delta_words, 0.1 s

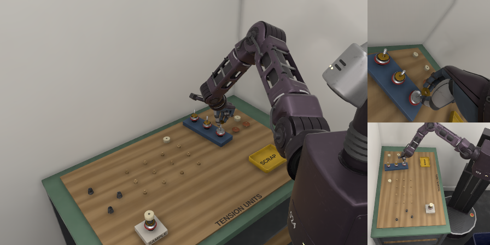R 125 739 1037, 0 100 0, 59 0 81, 16, tips 13 25 104, 20 53 105, 4 54 105, -8 36 47, -18 35 43. Base. Camera 837, -1 58 81, 100 2 0

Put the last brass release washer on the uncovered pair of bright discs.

R down 2 tipaway 0 close 15t501513496i499493498m500494498r500500500l500500500 B500500500
